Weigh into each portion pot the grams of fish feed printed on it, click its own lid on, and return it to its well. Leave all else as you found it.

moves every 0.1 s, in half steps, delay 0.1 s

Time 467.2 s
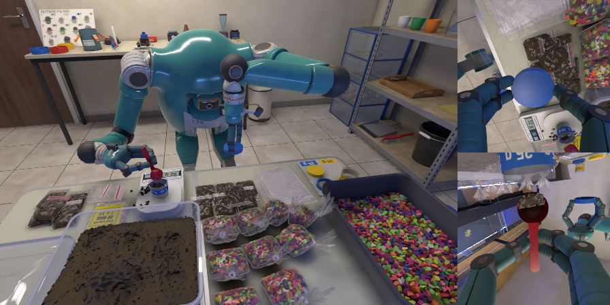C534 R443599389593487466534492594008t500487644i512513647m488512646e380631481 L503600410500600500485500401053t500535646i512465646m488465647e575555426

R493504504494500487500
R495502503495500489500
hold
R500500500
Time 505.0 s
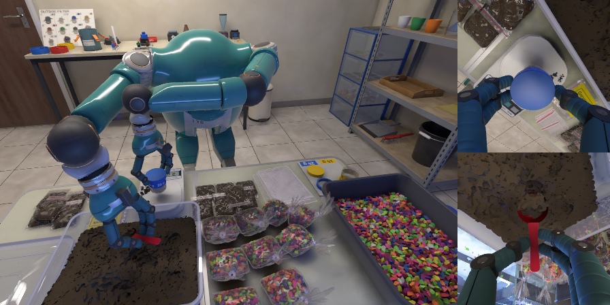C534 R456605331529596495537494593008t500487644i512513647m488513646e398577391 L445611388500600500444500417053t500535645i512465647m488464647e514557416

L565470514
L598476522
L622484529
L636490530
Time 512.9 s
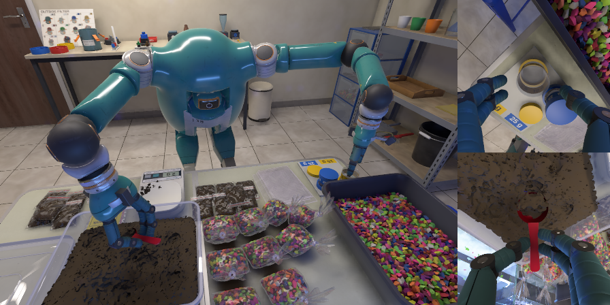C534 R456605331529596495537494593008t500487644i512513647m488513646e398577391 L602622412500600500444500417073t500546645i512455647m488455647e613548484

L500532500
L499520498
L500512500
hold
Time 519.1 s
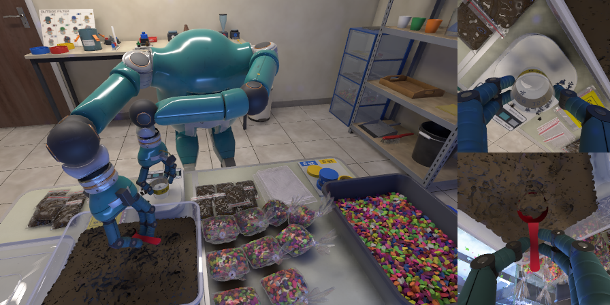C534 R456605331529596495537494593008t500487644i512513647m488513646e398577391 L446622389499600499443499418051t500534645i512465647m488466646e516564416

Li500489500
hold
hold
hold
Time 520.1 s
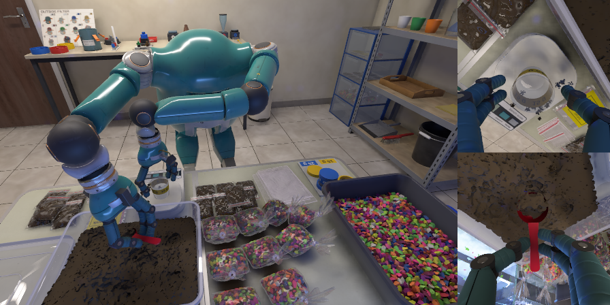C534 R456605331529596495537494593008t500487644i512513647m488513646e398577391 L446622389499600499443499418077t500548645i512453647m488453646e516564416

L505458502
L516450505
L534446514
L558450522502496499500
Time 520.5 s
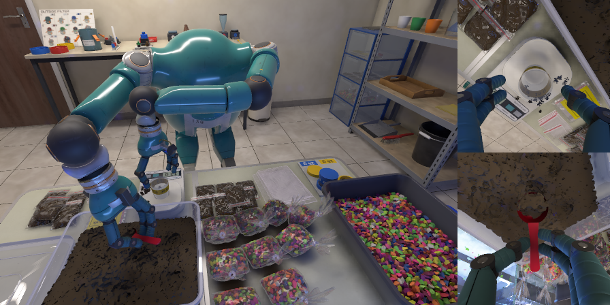C534 R456605331529596495537494593008t500487644i512513647m488513646e398577391 L448613390499600499443499418077t500548645i512453647m488453646e518560415

L580456529502492499500
L594466536502486499500
L606474541500478500500
L613482542500470500500e617482515
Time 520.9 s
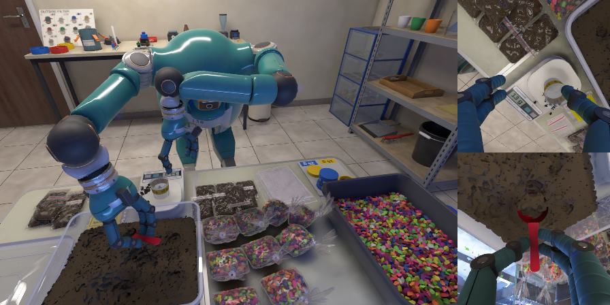C534 R456605331529596495537494593008t500487644i512513647m488513646e398577391 L465604397499600499450499414077t500548645i512453647m488453646e535556414

L618490544502466499500e623474526
L616490545502466499500e614480535
L611492543502466499500e608494542
L594492536502470499500e588496541
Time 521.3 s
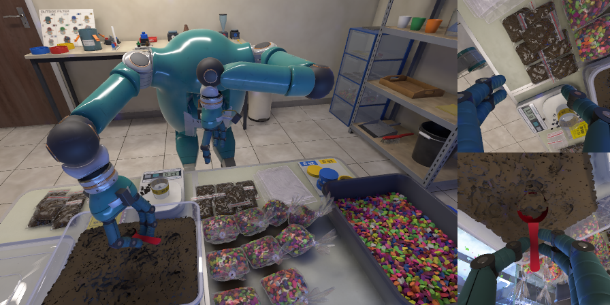C534 R456604331529596495537494593008t500487644i512513647m488513646e398577391 L490601406499600498472498404077t500548645i512453647m488453646e561553419

L568496524502478499500e562494534
L538498514502488499500
L514500506
hold
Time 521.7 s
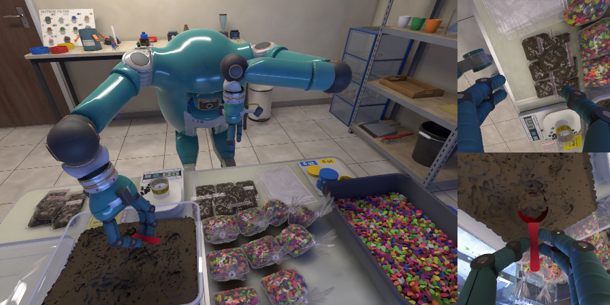C534 R456604331529596495537494593008t500487644i512513647m488513646e397577391 L503600411500600499485499401077t500548645i512453647m488453646e575552426

hold
hold
R502498517500502500500 L515504504500502500500
R504496538499504498500 L535510507500506500500
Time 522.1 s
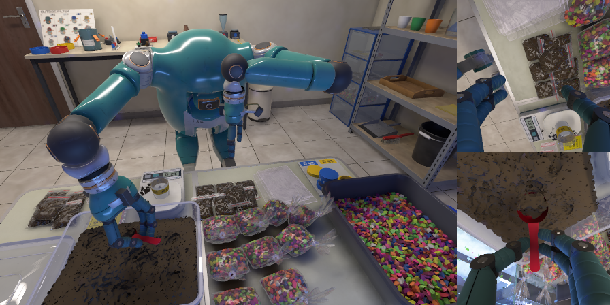C534 R456605331529596495537494593008t500487644i512513647m488513646e398577391 L503600411500600499485499401077t500548645i512453647m488453646e575552426

R504492567500506496500e452516520 L565516514500514500500
R505488591500508496500e435510526 L589522521500518500500
R507488608500508496500 L601524523500520500500
R508488614501508493500 L606526525500522500500
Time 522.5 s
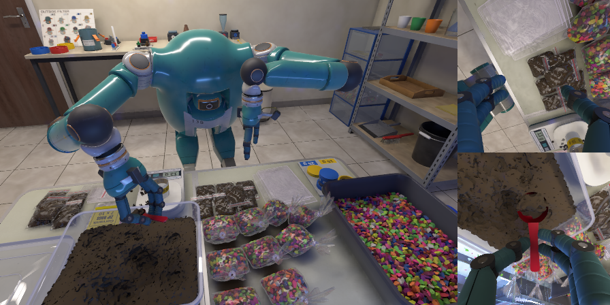C534 R457603347531595492541494591008t500487644i512513647m488513646e388580395 L518604414500600499475499403077t500548645i512453647m488453646e587554435

R505490612500508491500 L609526526502522499500
R503494608499508489500 L609528526502522499500
R499498597496506484500 L606528525499524498500e557478610
R495500583494502479500 L609528526499524498500
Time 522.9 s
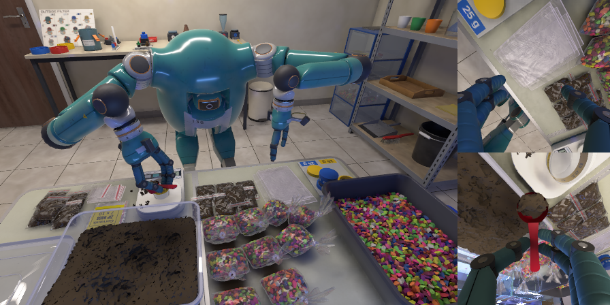C534 R458602370537592489546492588008t500487644i512513647m488513646e377584402 L542610419499600499459499409077t500548645i512453647m488453646e604554456

R488500566490500471500 L609526526500522500500
R486498552487498464500 L608526524500522500500
R484496535483498457500 L604526524501522497500
R481494521479498454500 L594522522501520497500
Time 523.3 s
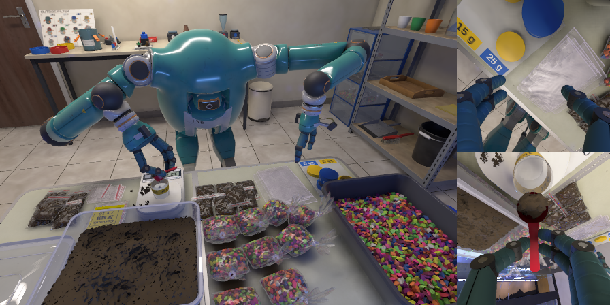C534 R456601384557580481544489589008t500487644i512513647m488513646e364591416 L565616424499600499445499417077t500548645i512453647m488453646e612547479

R478496513479498453500e473588630 L573518517500516500500
R474500511479500450500e496596639 L548512512500510500500
R474504511479500448500 L522506504
R472506512479500448500 L507502501499502498500
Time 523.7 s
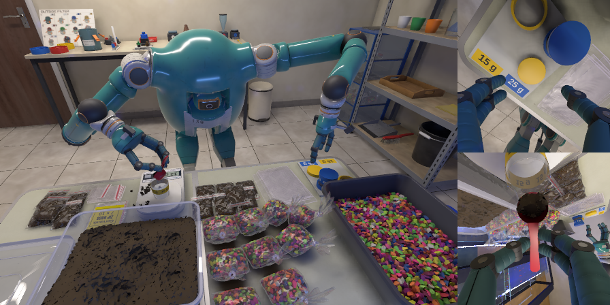C534 R452599386582550471540487591008t500487644i512513647m488513646e358608443 L579619427499600500437499422077t500548645i512453647m488453646e613542491

R472506512477500449500
R472508512478500451500e568566614
R474510511477500449500e595568596
R475512513477500449500e607560576
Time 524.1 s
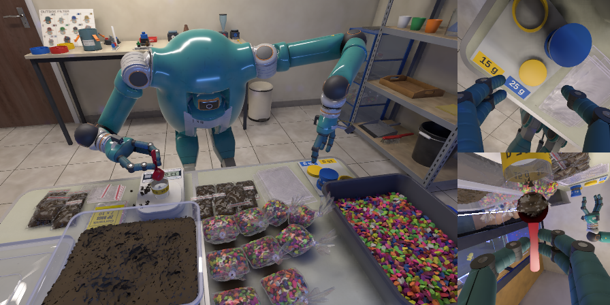C534 R447599388593510465536488593008t500487644i512513647m488513646e368624471 L579619427500600499436499423077t500548645i512453647m488453646e613541492

R478512513478500451500e601546555
R479510513479498454500e587534535
R484506508485498465500e564522515
R489504505489500479500
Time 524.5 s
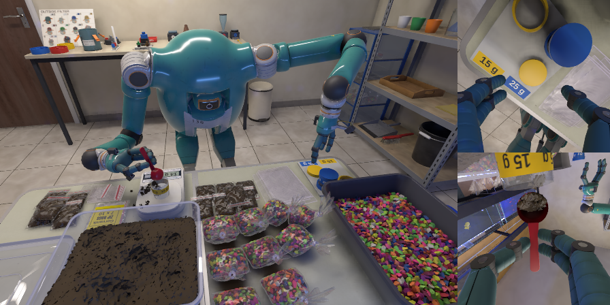C534 R441600391590472467532491594008t500487644i512513647m488513646e389634483 L579619427500600499436499423077t500548645i512453647m488453646e613541492

R495502503495500489500
hold
hold
hold
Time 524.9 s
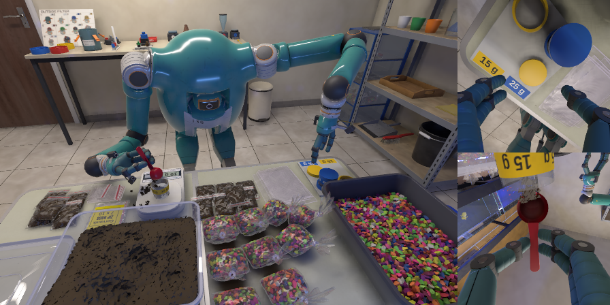C534 R440600391588464468531492595008t500487644i512513647m488513646e394636484 L579619427500600499436499423077t500548645i512453647m488453646e613541492

hold
hold
hold
hold
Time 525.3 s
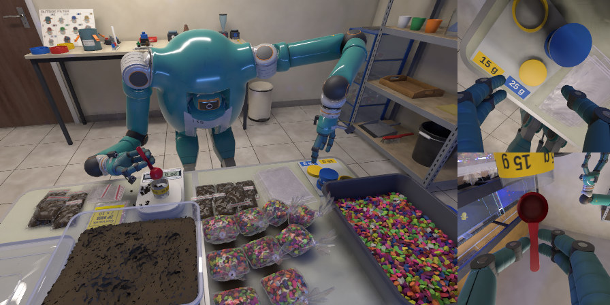C534 R440600391588464468531492595008t500487644i512513647m488513646e394636484 L579619427500600499436499423077t500548645i512453647m488453646e613541492

hold
hold
hold
hold
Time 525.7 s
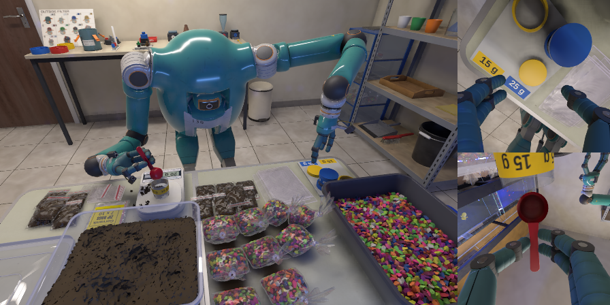C534 R440600391588464468531492595008t500487644i512513647m488513646e394636484 L579619427500600499436499423077t500548645i512453647m488453646e613541492

hold
R503492492504500509500 L500508500
R507482483508500521500 L500518500
R514470466514500533500 L500532500
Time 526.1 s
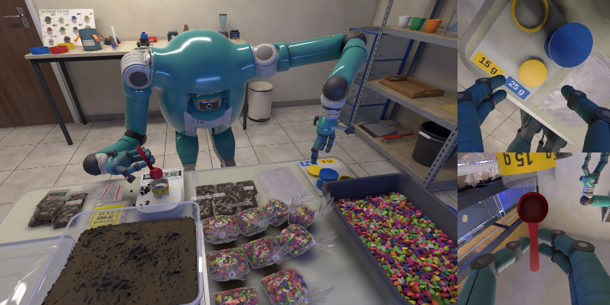C534 R441599390589469467532491594008t500487644i512513647m488513646e393636483 L579620427500600499436499423077t500548645i512453647m488453646e613542492

R521462447520500544500 L502544499
R526460427521500550500 L502550499
R531462411521500552500 L500552500
R536470402521502550500 L500546500
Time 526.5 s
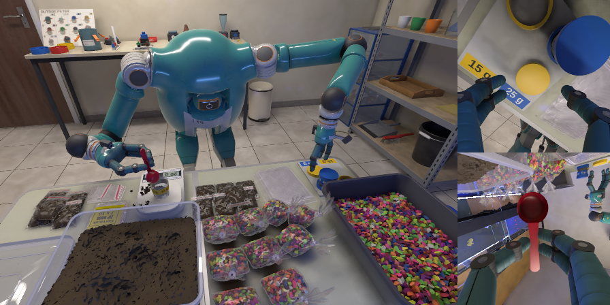C534 R446593378594505466534489593008t500487644i512513647m488513646e373628466 L579630427500600499436499423077t500548645i512453647m488453646e613545490

R538480396518502545500 L502538499
R540496393513502536500 L501524497
R544510391506500526500 L500514500
R547522389503498519500
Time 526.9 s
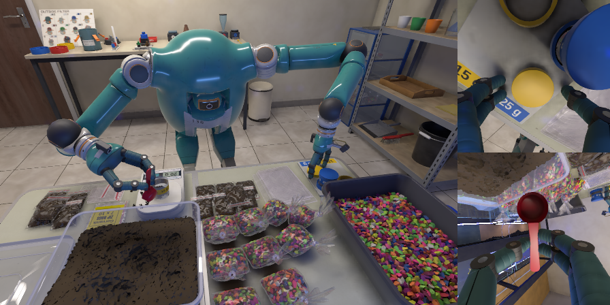C534 R454591355588537468538490592008t500487644i512513647m488513646e365609431 L579637427500600499436499423077t500548645i512453647m488453646e613549488

R549528388501498515500
R550530390499498512500
R551532392497498513500
R551532396497496513500
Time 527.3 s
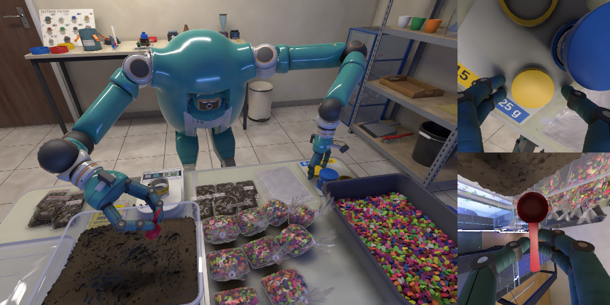C534 R464596332584546470537494593008t500487644i512513647m488513646e378601411 L579637427500600499436499423077t500548645i512453647m488453646e613549487

R550530403499496512500
R540524428500498509500
R529522454
R514540479499500503500
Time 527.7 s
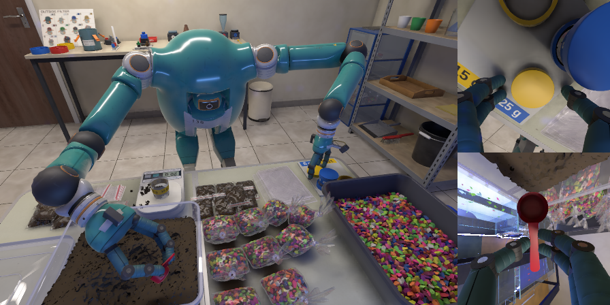C534 R473601313580552471535498594008t500487644i512513647m488513646e395593397 L579637427500600499436499423078t500548645i512453647m488453646e613549487

R504560496
R492560506
R485546510
R482534509
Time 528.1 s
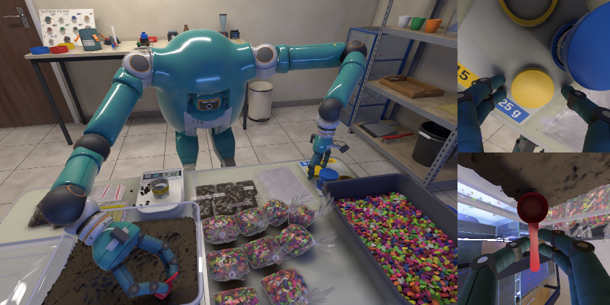C534 R473611312580552471535498594008t500487644i512513647m488513646e399596398 L579637427500600499436499423078t500548645i512453647m488453646e613549488

R486528507
R489522505
R491518504
R487512506503500505500
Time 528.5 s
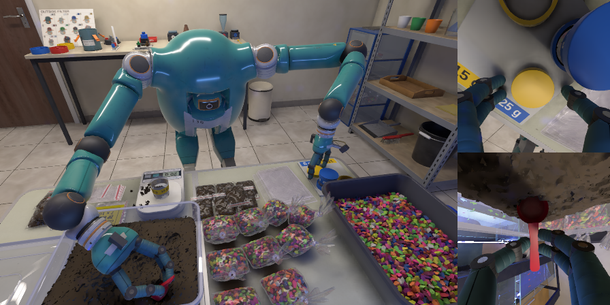C534 R470617313580552471535498594008t500487644i512513647m488513646e396599400 L579637427500600499436499423078t500548645i512453647m488453646e613549488

R485506505505500511500
R483502506504500513500
R484502508504500513500
R481502507506500513500
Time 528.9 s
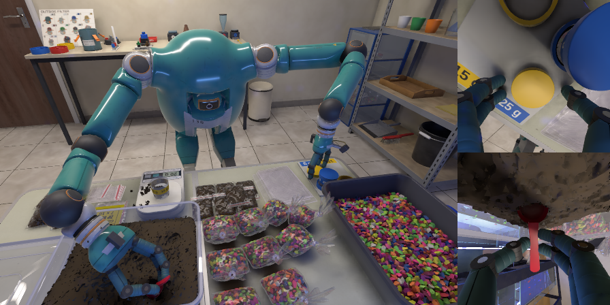C534 R467618315576559472535498593008t500487644i512513647m488513646e395598400 L579637427500600499436499423078t500548645i512453647m488453646e613549488

R485502505507500514500
R493494504511498521500
R503486501514498529500
R509472496515500535500
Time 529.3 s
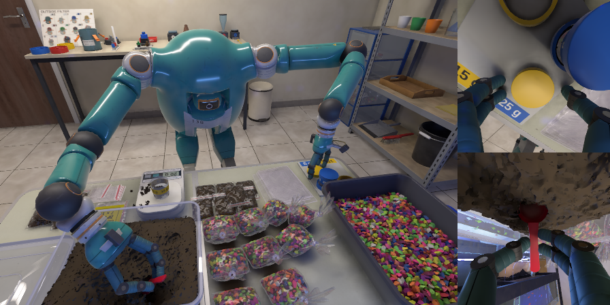C534 R464618316567570477535497594008t500487644i512513647m488513646e394594398 L579637427500600499436499423078t500548645i512453647m488453646e613549488

R512464496517500538500
R517454494517500538500
R521452492517500538500
R524454490516500537500
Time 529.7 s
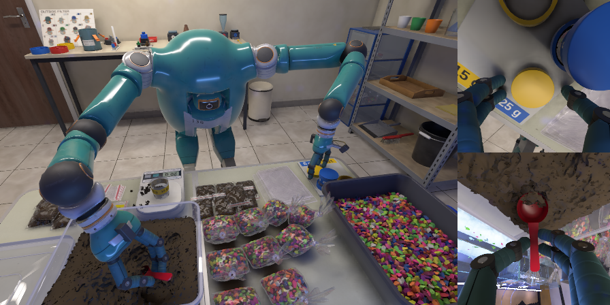C534 R466611315545588486536496593008t500487644i512513647m488513646e404580390 L579637427500600499436499423078t500548645i512453647m488453646e613549487

R522460491513500531500
R513468496507500519500
R504478500
R498490501
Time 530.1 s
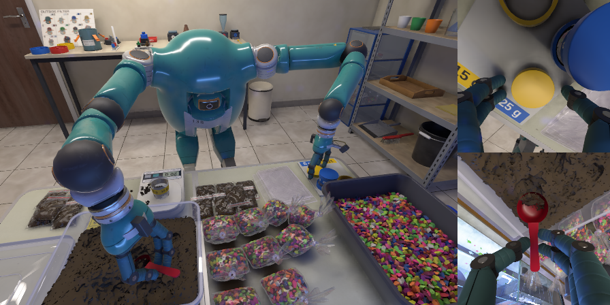C534 R469603314528596493537496593008t500487644i512513647m488513646e422563385 L579637427500600499436499423078t500548645i512453647m488453646e613549487

R499496498
hold
hold
Lt500495500i500504500m500505500
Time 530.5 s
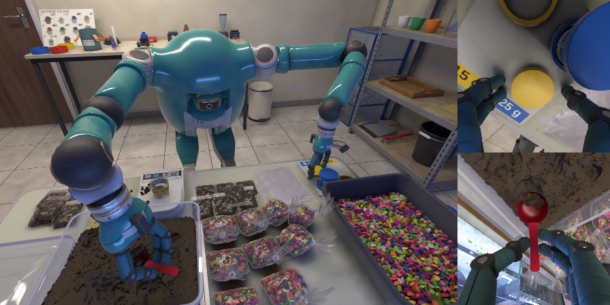C534 R469602314528596493537496593008t500487644i512513647m488513646e422562385 L579637427500600499436499423078t500548645i512453647m488453646e613549487

Lt500487500i500512500m500512500
Lt500488500i500512500m500512500
Lt500498500i500502500m500501500
Lt500496500i500504500m500504500
Lt500491498i500507499m500508499
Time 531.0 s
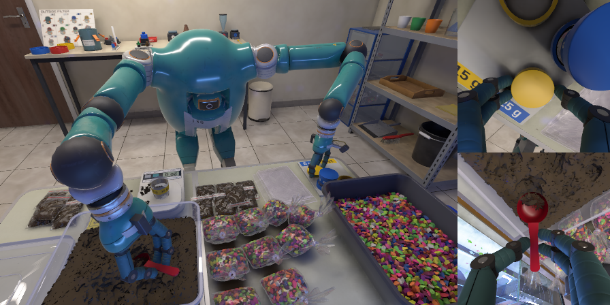C534 R469602314528596493537496593008t500487644i512513647m488513646e422562385 L579637427500600499436499423059t500538646i512462647m488462646e613549488

Lt500485497i500512498m500513498
hold
Lt500487498i500511499m500512499
hold
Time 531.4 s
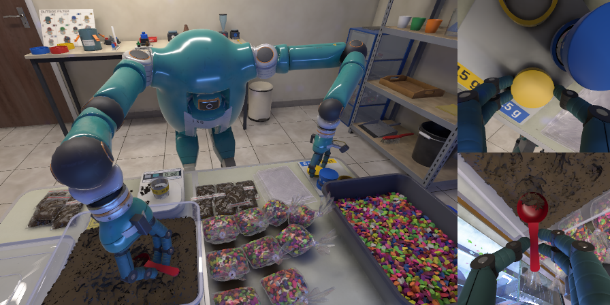C534 R469602314528596493537496593008t500487644i512513647m488513646e422562385 L579637427500600499436499423054t500535645i512465646m488464646e613549488

hold
L500492500t500486497
L498482501
L496460502
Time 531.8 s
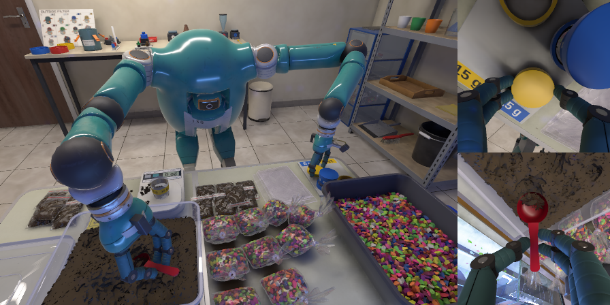C534 R469602314528596493537496593008t500487644i512513647m488513646e422562385 L579636427500600499436499423053t500535645i512465647m488464647e613549488

L492440502
L478424500
L456420497
L430424486e497500463
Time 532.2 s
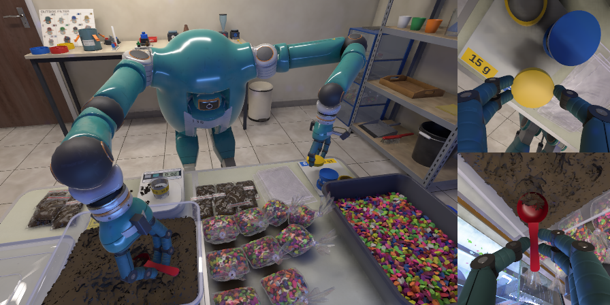C534 R469602314528596493537496593008t500487644i512513647m488513646e422562385 L575622427500600499436499423053t500535645i512465647m488464647e613544490

L406432473501498502500e492514426
L389444466501490502500e483526394
L380456466503482501500
L373468470501474502500
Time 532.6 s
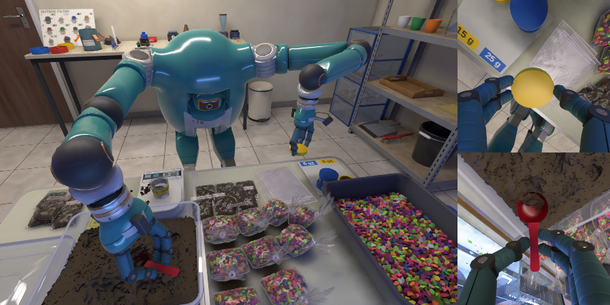C534 R469602314528596493537496593008t500487644i512513647m488513646e422562385 L555609422500600499440499420053t500535645i512465647m488464647e611547476

L369476470500466500500
L368480468500462500500e421514365
L370482469501460502500
L374484471501462502500
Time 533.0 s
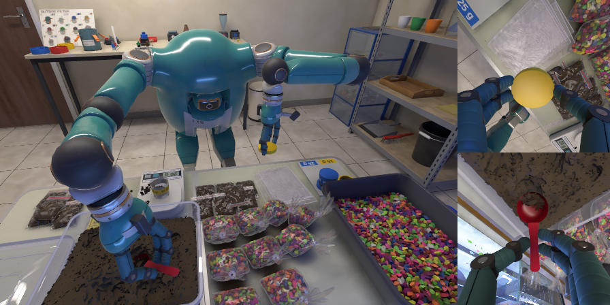C534 R469602314528596493537496593008t500487644i512513647m488513646e422562385 L527603415500600499461500408053t500535645i512465647m488464647e598552447

L384484473500466500500
L410488480498474501500
L443492488498482501500
L472496494
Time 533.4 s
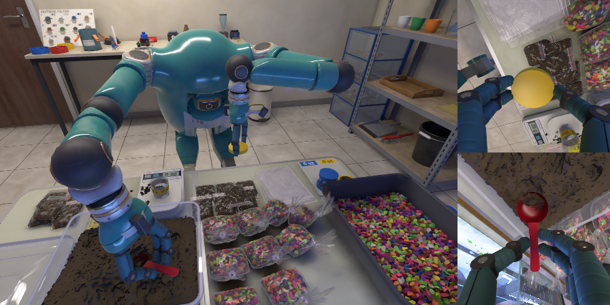C534 R469602314528596493537496593008t500487644i512513647m488513646e422562385 L505601411501600499483500402053t500535645i512465647m488464647e578552428

hold
hold
L500500500501500502500
hold
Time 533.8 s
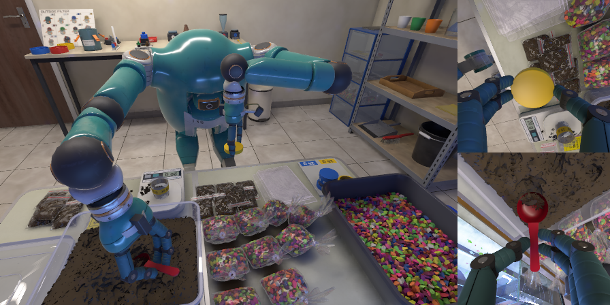C534 R469602314528596493537496593008t500487644i512513647m488513646e422562385 L503600410500600499485499401053t500535645i512465647m488464647e575552426

R498500501501500497500
R493500504498500492500
R483502506492500484500
R470504511487500470500
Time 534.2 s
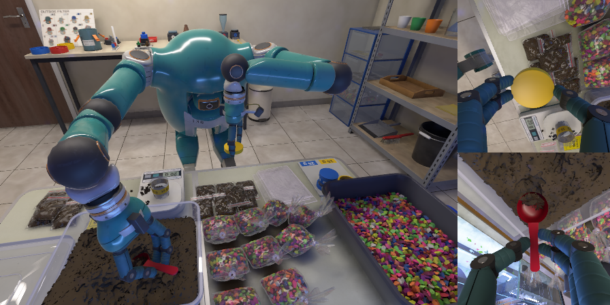C534 R469602314530595493537495593008t500487644i512513647m488513646e420564385 L503600410500600500485500401053t500535645i512465647m488464647e575552426

R457504517484500459500
R450504521480500452500
R449506523479498448500
R453506523479498450500
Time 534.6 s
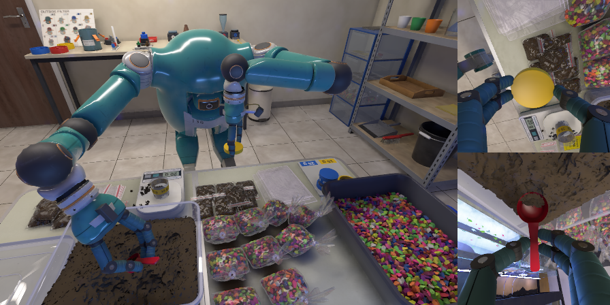C534 R461603317555582483536496593008t500487644i512513647m488513646e397580392 L503600410500600500485500401053t500535645i512465647m488464647e575552426

R454506521479498454500
R465506515485500465500
R476510510490500476500
R491532504
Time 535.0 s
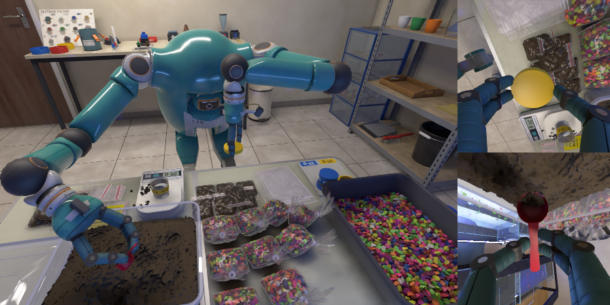C534 R452603322579555473534498594008t500487644i512513647m488513646e382594404 L503600410500600500485500401053t500535645i512465647m488464647e575552426

R496556502
R491560504
R482548509
R480536510
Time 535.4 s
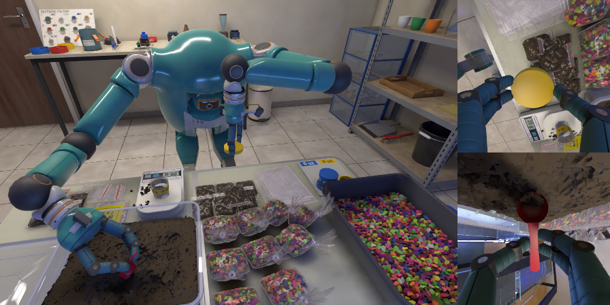C534 R450614322581552472534498594008t500487644i512513647m488513646e381600409 L503600410500600500485500401053t500535645i512465647m488464647e575552426

R484528508
R487524506
R488518504
R487512504503500505500
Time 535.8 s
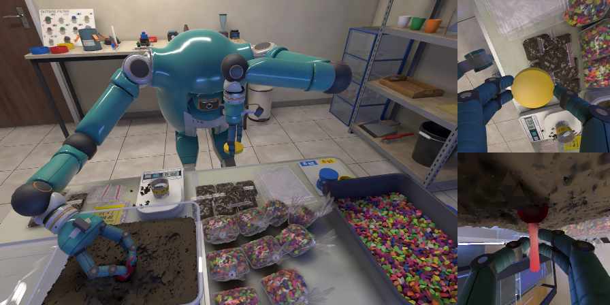C534 R447619324581552472534498594008t500487644i512513647m488513646e380603412 L503600410500600500485500401053t500535645i512465647m488464647e575552426

R485506505505500511500
R484502508504500513500
R484502508504500513500
R481504507506500513500
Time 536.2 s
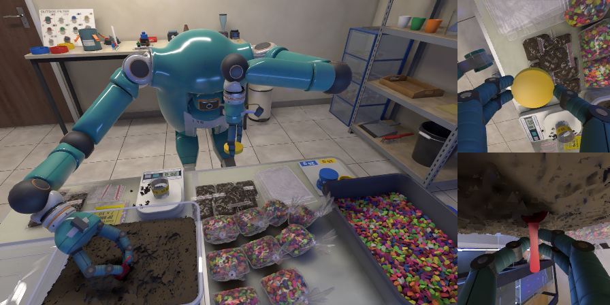C534 R443621325577559474534497594008t500487644i512513647m488513646e378602412 L503600410500600500485500401053t500535645i512465647m488464647e575552426

R485502505507500514500
R493496504511498521500
R502484499513498531500
R507472496516500537500
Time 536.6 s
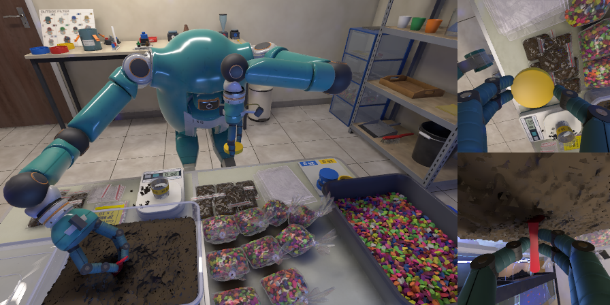C534 R441621327568570479534496594008t500487644i512513647m488513646e376597410 L503600410500600500485500401053t500535645i512465647m488464647e575552426

R511462495516502537500
R517454494517500538500
R521450492517500538500
R524452490515500535500
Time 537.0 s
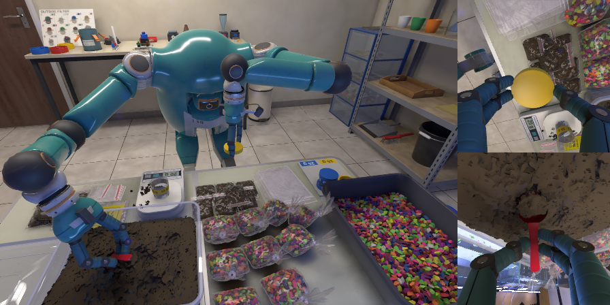C534 R443613326545588488535494593008t500487644i512513647m488513646e383585399 L503600410500600500485500401053t500535645i512465647m488464647e575552426

R521460492514500529500
R513468496509500518500
R505478497
hold
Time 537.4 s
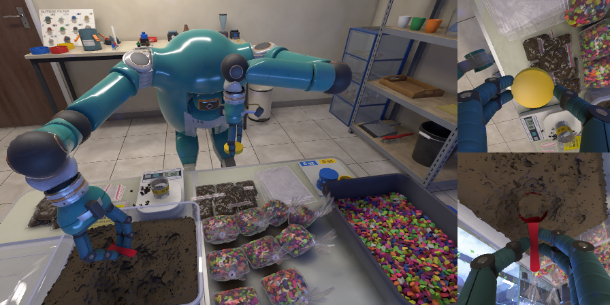C534 R446605324529596495537493593008t500487644i512513647m488513646e395574391 L503600410500600500485500401053t500535645i512465647m488464647e575552426

R500498500
hold
hold
hold
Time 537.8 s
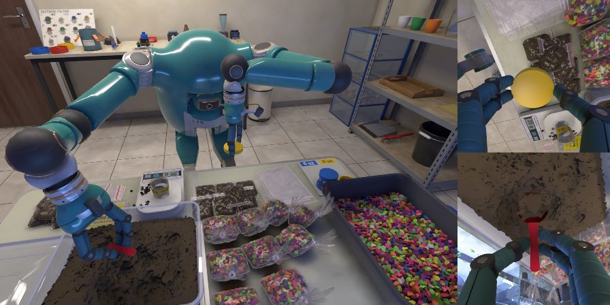C534 R446604324529596495537494593008t500487644i512513647m488513646e395573390 L503600410500600500485500401053t500535645i512465647m488464647e575552426

R494496501496502491500
R488492504492502479500
R479488506486504462500
R473484509480504447500
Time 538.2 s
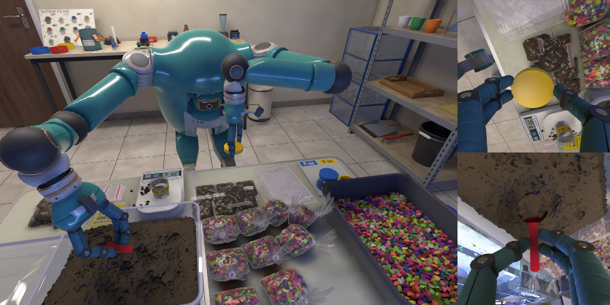C534 R445603325539592491537493593008t500487644i512513647m488513646e391575392 L503600410500600500485500401053t500535645i512465647m488464647e575552426

R468482512479506439500
R468480512477506436500 Lt500487498i500510498m500512497
R468480512476506434500
R470482511477506436500
